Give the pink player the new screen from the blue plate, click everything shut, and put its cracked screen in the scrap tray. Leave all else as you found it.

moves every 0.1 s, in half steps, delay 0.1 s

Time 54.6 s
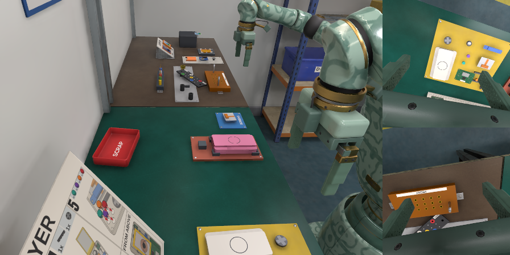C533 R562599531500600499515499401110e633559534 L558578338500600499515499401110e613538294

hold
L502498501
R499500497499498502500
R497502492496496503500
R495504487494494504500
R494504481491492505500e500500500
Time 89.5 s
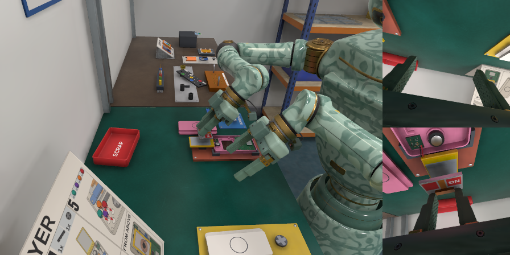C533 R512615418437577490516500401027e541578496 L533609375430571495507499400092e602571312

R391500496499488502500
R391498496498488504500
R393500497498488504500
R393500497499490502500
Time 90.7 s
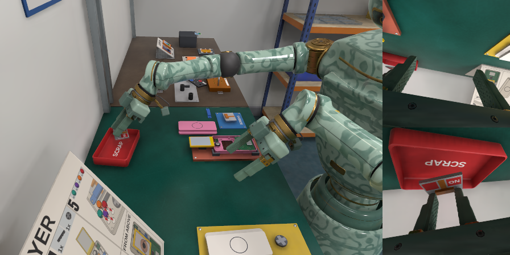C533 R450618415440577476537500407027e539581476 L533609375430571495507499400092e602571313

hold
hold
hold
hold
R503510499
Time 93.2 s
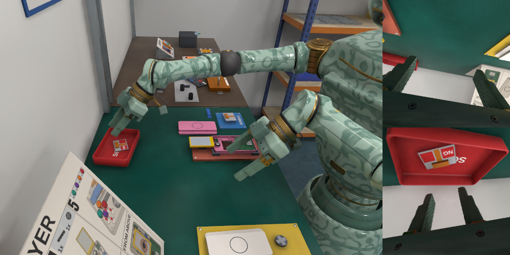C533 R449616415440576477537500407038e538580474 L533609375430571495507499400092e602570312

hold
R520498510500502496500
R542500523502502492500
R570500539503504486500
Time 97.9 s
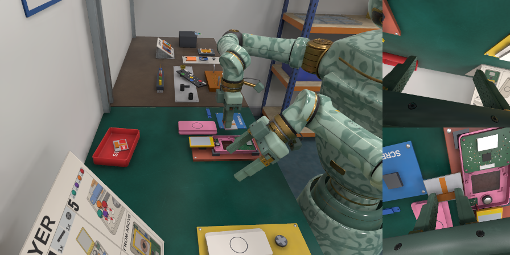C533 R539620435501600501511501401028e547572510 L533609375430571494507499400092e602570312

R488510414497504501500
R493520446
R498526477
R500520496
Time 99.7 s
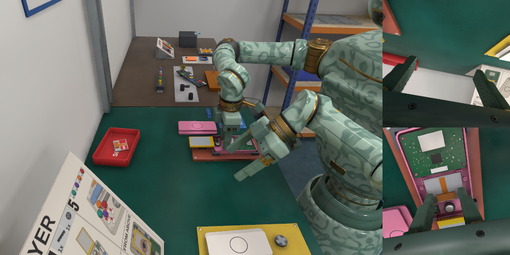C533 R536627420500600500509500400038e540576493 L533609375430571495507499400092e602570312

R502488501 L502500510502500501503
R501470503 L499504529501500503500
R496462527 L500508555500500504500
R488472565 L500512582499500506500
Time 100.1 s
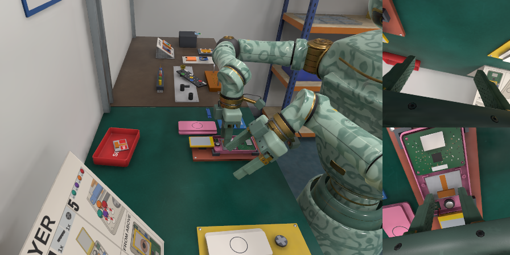C533 R536623420500600500509500400038e540574493 L533610379429570495507500400095e601571314

R480486595500500500513 L500514600498500508500
R477494607 L501514607500500509500
R476498608 L501516607499500511500
R476500608 L504518606499500511500
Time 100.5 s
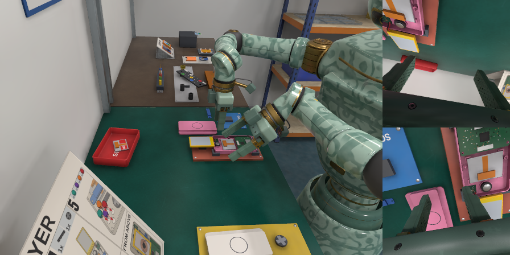C533 R531621443500600499509499400051e549572514 L532613403424565494507500400095e589573335

R478500609 L513522596499500515500e475516588
R478498609 L531530573499500520500
R480504601 L537528547500500522500
R480514591502502501500 L533522527500502518500
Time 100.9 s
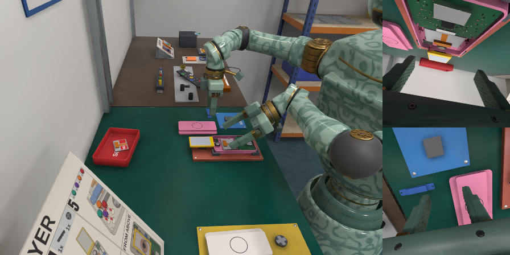C533 R527621463500600499509499400051e558572527 L536618418417556494508500400095e586577349

R485524566 L521512512499502511500
R492532534 L510506503
R497526510
R500512500
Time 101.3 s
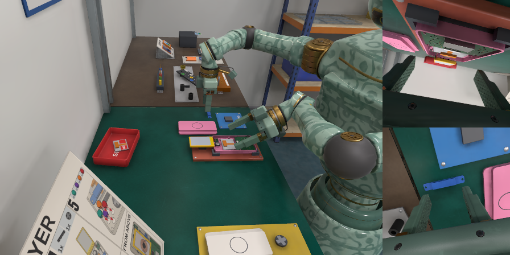C533 R524626475500600499509499400051e566573535 L540621421414550494507500400095e585581352

R502502501
hold
hold
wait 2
R501498498
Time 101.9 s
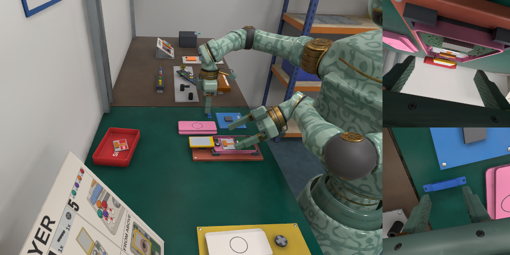C533 R524627475500600500509500400051e566573535 L540621420414550494507500400095e585581352

L501500498
R501498498
hold
hold
R502510501 L502510501
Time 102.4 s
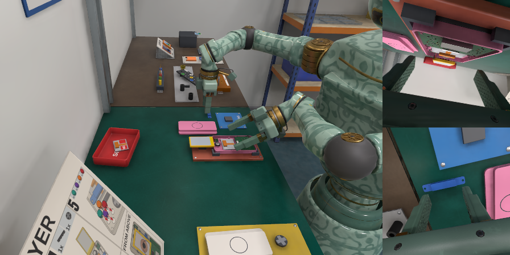C533 R524627474500600500509500400051e566573534 L540621420414550494507500400095e585581352

R501520503502498501500 L501522503
R501522503 L501526503499498502500
R502518501 L503524504
L502514501
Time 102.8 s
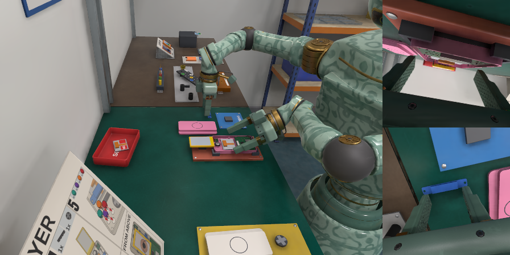C533 R524631475500600500509500400051e566574534 L540625421414550494507500400095e586583353

hold
hold
R502500501500500500482 L502500501500500500477
Le499492502
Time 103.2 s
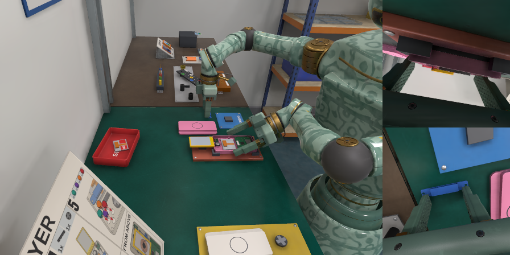C533 R524632475500600500509500400051e566574534 L540627421413550493507500400095e586585353

hold
R500498500
L502498501
hold
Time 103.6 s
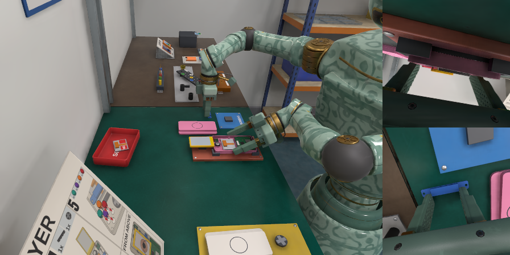C533 R524632475500600500509500400041e566574534 L540627421413550493508499400080e586584354

L502498501500500500490
hold
hold
R503482499
R504464493
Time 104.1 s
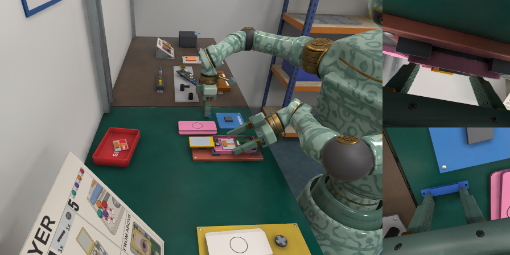C533 R524632475500600500509500400041e566574534 L540627421414550493508499400079e586584354

R506452470
R509454440
R512468417
R515484405
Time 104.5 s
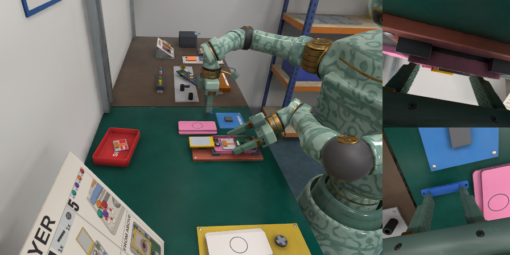C533 R525622466499600501509501400041e559573528 L540627421414550493508499400079e586584354

R516494399
R516496399498500499500
R516494399
R518494400
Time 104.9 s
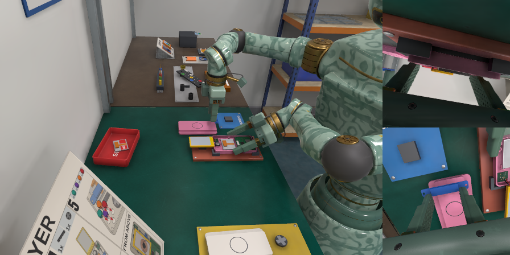C533 R528621445500600501509501400041e548572512 L540627421414550493508499400079e586584354

R517494401
R517496406500498500500
R527506426
R535516450
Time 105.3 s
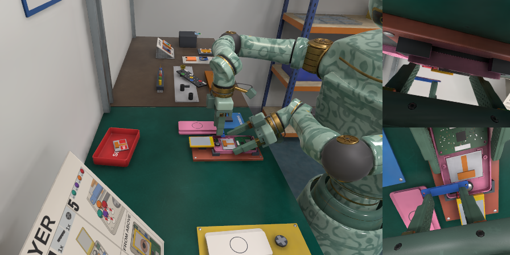C533 R532620427500600501510501400041e542571498 L540627421414550493508499400079e586584354

R536520477
R528516493
R518510500
hold
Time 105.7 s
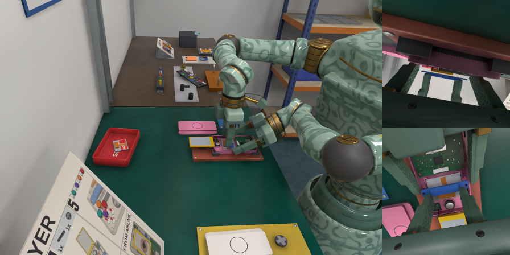C533 R538624420500600501510501401041e540572493 L540627421414550493508499400079e586584354

hold
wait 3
R501498503
hold
hold
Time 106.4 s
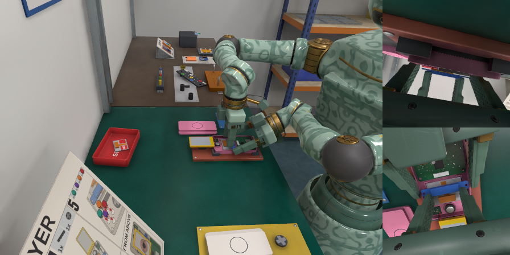C533 R539625420500600501510501401041e540572493 L540627421414550493508499400079e586584354

hold
R502506501
R502514501500502500500
R502520501
R500522500
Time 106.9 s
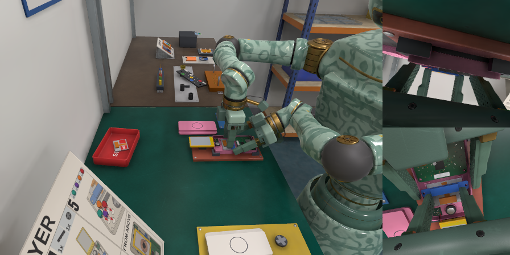C533 R539626420500600501509501400041e540574493 L540627421414550493508499400079e586584354

R502526501
R501532503
R501534503
R501532503
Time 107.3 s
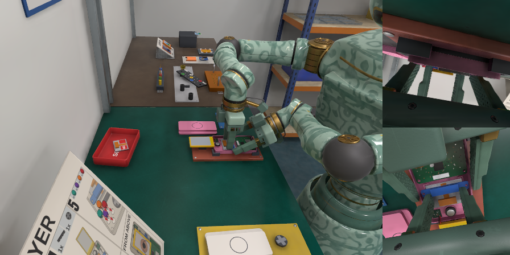C533 R539627420500600500509500400041e540574493 L540627421414550493508499400079e586583354

R501524503
R501512503
R501502503
R502494501
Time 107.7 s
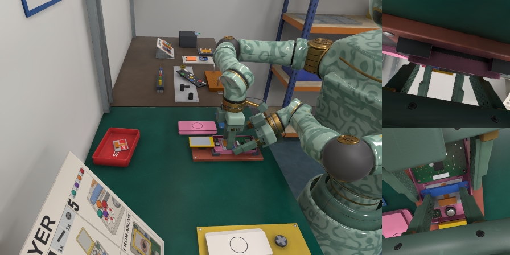C533 R539627420500600501509501400041e540574493 L540627421413550493508499400079e586584354

R502492501
hold
hold
hold
R502498501
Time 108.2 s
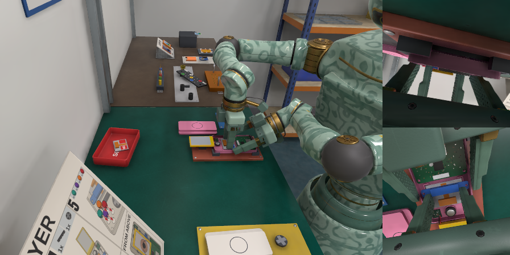C533 R539627420500600501509501400041e540573493 L540627421413550493508499400079e586583354

hold
hold
hold
R502498501
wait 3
R502498501500500500510
R502498501500500500508
hold
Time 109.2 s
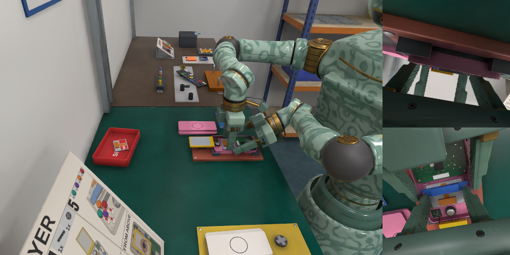C533 R539626420500600501509501400049e540573493 L540627421414550493507499400079e586584354

R494488499
R483472498500500504500
R461472499498500513500
R433484496498500523511
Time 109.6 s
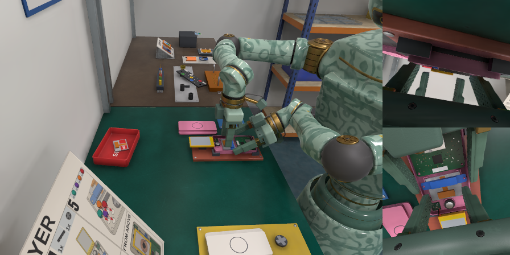C533 R536623420498600501509501400049e540572493 L540627421414550493508499400079e586584354

R416492495496500531500
R410496494496500536500
R416498495498500532500
R431506495498500526500
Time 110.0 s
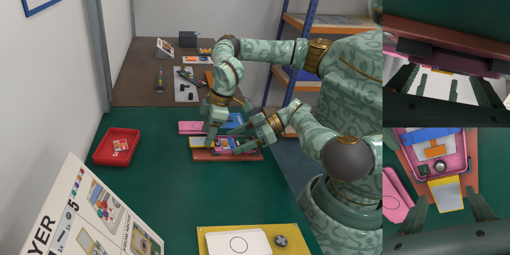C533 R516622418474597498509500400060e540573492 L540627421414550493508499400079e586584354

R453514497498500519500
R474522498
R489518499
hold
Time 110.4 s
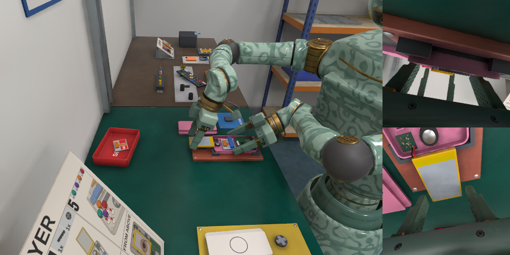C533 R510625418467594497509500400060e540576492 L540627421414550493508499400079e586584354

R500502500
R502500501499500502480
hold
hold
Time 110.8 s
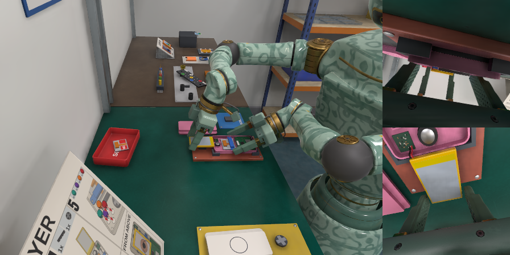C533 R509626418466594497509500400048e540577492 L540627421414550493508499400079e586584354

hold
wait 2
R502490501500500496490
R504480502501500494500
R509462500500500487500
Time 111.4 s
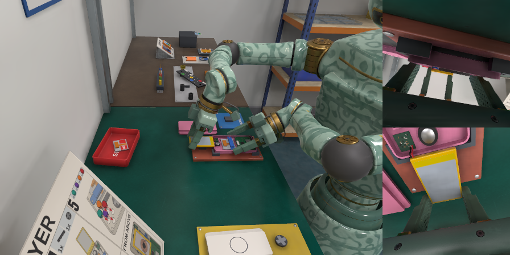C533 R509625418468595497509500400048e540577491 L540627421413549493508499400079e586584354

R515450501501500480500
R528444502501498476500
R538442503502498474500
R552448503501500471500
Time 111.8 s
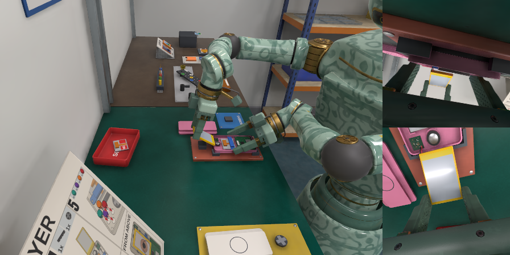C533 R513615418481598498508500400049e539570490 L540627421413549493508499400079e586584354

R560456505501500470500
R567470504501500470500
R571484506501500471500e502486501
R573498505501500471500e501502507
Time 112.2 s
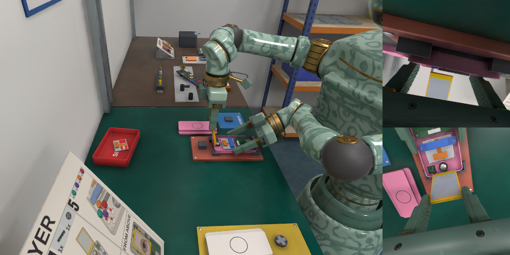C533 R525608419500600500509500400049e540562490 L540627421413549493508499400079e586584354

R572510504501500470500
R564526505501500470500
R560536505501500471500
R551550505501500476500
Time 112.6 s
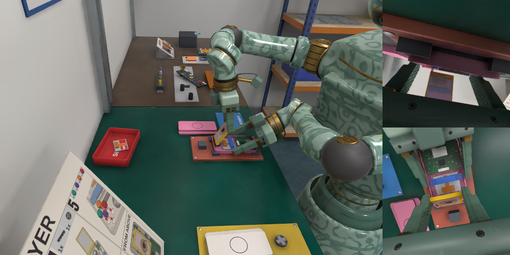C533 R541612420522597502509500400049e540565491 L540627421414550493507499400080e586584354

R540560504501500480500
R525554503
R513544502
R506534501
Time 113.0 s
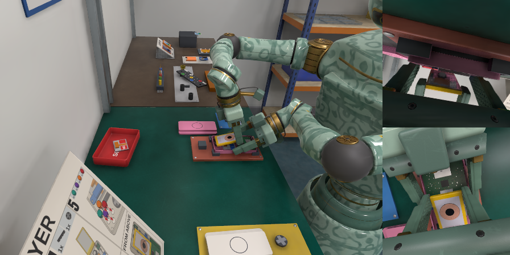C533 R546622421531595502509500400049e540571492 L540627421414550493507499400080e586584354

R504528502
R504526502
R504530502
R504530502
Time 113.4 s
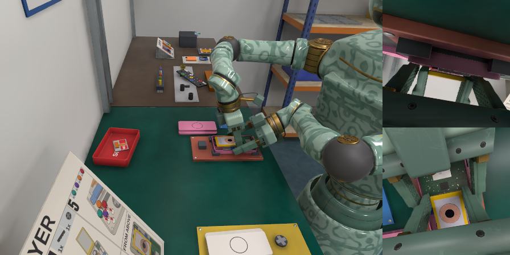C533 R547626421531595502509499400049e540573492 L540627421414550493507500400080e586584354

R504522502
R504514502
R504506502
R504500502
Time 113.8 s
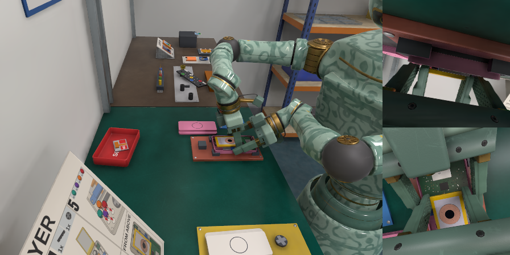C533 R547626421531595502509499400048e540574492 L540627421414550493507500400080e586584354

R504494502500500500510 L500496500500500500514
R504494502500500500505
L502498501
hold
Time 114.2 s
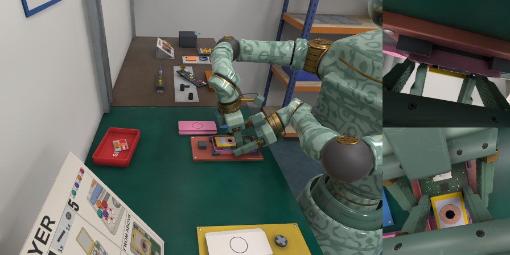C533 R547626421531595502509499400053e540574492 L540627421414550493507500400094e586584354

R500496500
R498484499
R498474499500500504500
R492476498500500513500
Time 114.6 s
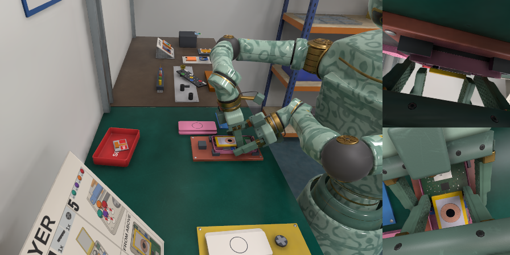C533 R547623421530595502509500400053e540572492 L540627421414550493507500400094e586584354

R485482499498500521500
R483486498498500523500e502496505
R485488499498500519500
R489492499499500515500
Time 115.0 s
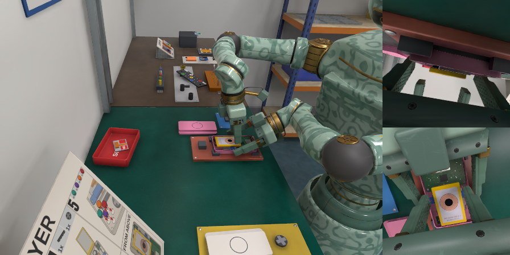C533 R544620421516599501509499400053e540570493 L540627421414550493507500400094e586583354

R494494499499500511500
hold
hold
hold
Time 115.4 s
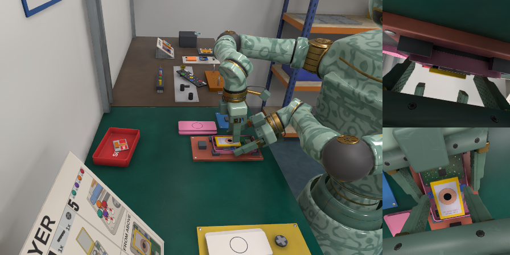C533 R543619420511599500509499400053e540569493 L540627421414550493507500400094e586583354

R481496511500500504514
R460492523499500511500 L500496500
R435490542499500515500 L498478499
R422490560499500515500 L496460494
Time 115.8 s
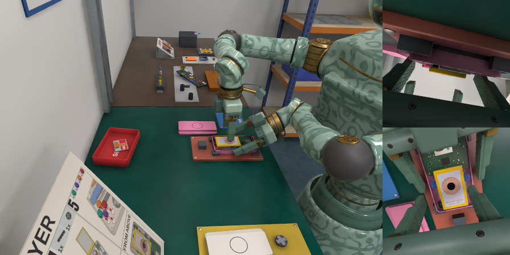C533 R537618424506600500509499400067e541569495 L540626421414550493507500400094e586583354

R421496575500500509500 L491450464500502496500
R430502584502500505500 L487450431501502489500e509454427
R440512582 L486460406501500485500e520454405
R452520572 L486472397502500483500e531464400
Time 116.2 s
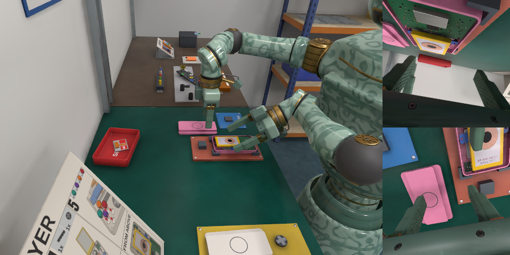C533 R519619441500600500509500400067e546571509 L537616408417556494507500400094e588575340

R469528545 L486478393502500483500
R487530518 L486478391502500483500
R498518504 L487480398502500483500
R502506501 L488480410501500485500
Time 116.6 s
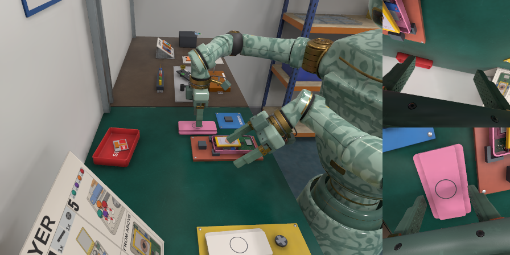C533 R515624447500600500509500400067e548574513 L534611385425566496506500400094e597570319

L492484434499498488500
L495490455499498493500
L498496477
hold
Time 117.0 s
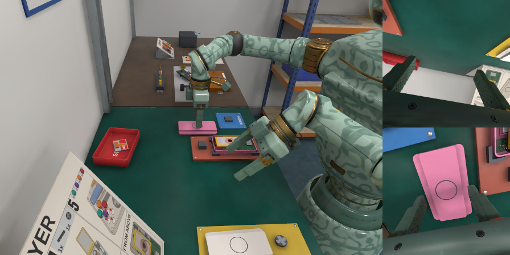C533 R515624448500600500509500400067e548574513 L533609375429571495507500400094e603568312

L500498500500500500500
hold
hold
R502512501
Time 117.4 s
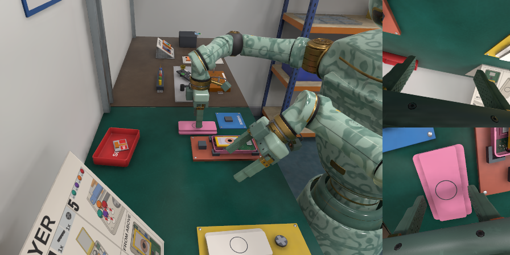C533 R515624447500600500509500400067e548574513 L532609375429571495507500400094e603568312

R502524501498502499500
R502528501
R502522501
R502512501
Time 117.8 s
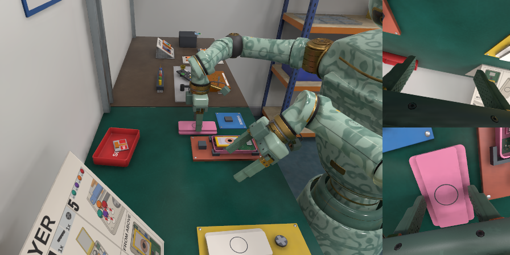C533 R515629448501600499508499400067e548576513 L532609375429571495507500400094e603568312

hold
hold
R502498501500500500479
hold
hold
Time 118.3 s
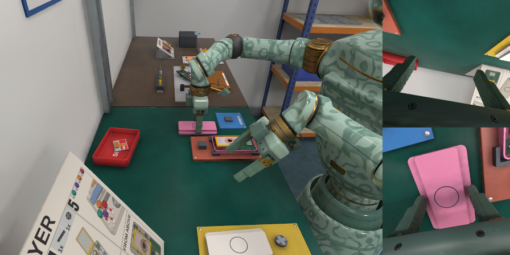C533 R515630448500600499508499400063e548576513 L532609375429571495507500400094e603568312

R500500500
hold
hold
R502480501
R504458497
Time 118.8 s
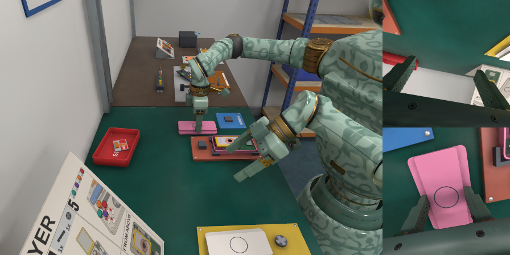C533 R515629448501600500508500400055e548576513 L532609375429571495507500400094e603568312

R516436486
R533430469
R554452448
R572482430
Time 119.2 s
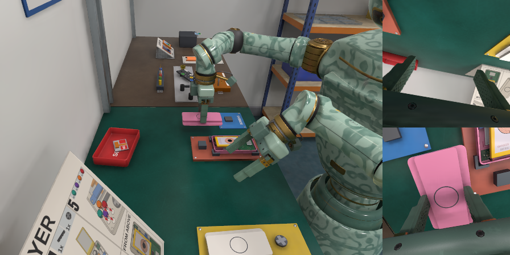C533 R520617443500600499508500400055e547571512 L532609375429571495507500400094e603568312

R581500421
R580502423
R574504429e479500443
R565510440
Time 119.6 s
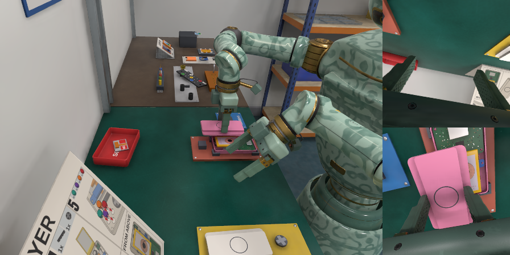C533 R536617427500600500508500400055e543567502 L532609375429571495507500400094e603568312

R542520460
R520526483
R506518496
hold
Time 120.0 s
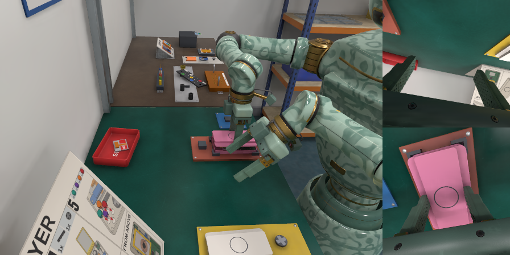C533 R544621421500600500508500400055e540569494 L532609375429571495507500400094e602568312

R500500500
hold
R500500500500498500500
R502506501
R502514501500498500500
